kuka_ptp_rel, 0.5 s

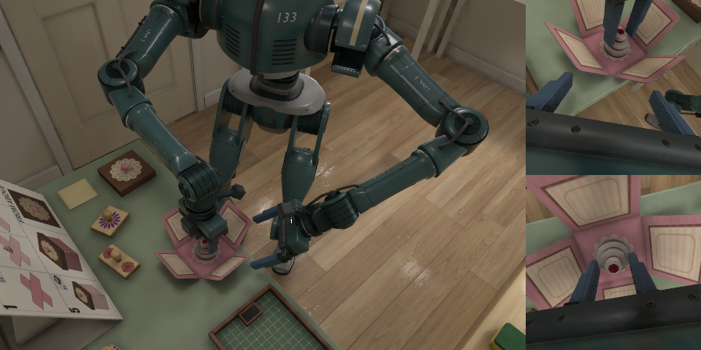R joints 80 4 -95 65 -96 81 89, 512 22 42, 0 1 -100, 46 89 0, 42. L joints 69 58 -95 101 -63 30 -55, 475 135 53, 23 -74 -63, -95 -30 1, 110. Torso joints 380. Base. Camera 952 274 839, -64 -19 -75, -33 94 5

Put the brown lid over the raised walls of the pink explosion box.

R: PTP_REL {A1 2.43, A2 0.68, A3 1.35, A4 1.84, A5 1.41, A6 2.44, A7 0.76}
